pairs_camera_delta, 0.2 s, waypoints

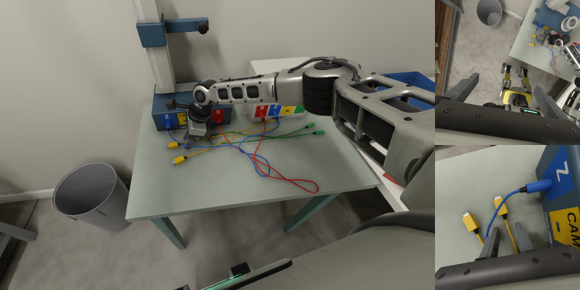R -106 -13 648, -37 62 69, -17 -78 61, 31. L -278 -187 34, 0 62 79, 95 -24 19, 110. Base. Head -18 52. Camera 518, 0 -62 -79

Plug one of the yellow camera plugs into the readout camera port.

R: position x=-8 y=+3 z=-2 rotation rx=+0.1 ry=-0.3 rz=-0.4 | L: position x=+0 y=+0 z=+0 | base forward=+0 left=+0 turn_left=+0.0 | head pan=+0.2 tilt=-0.1
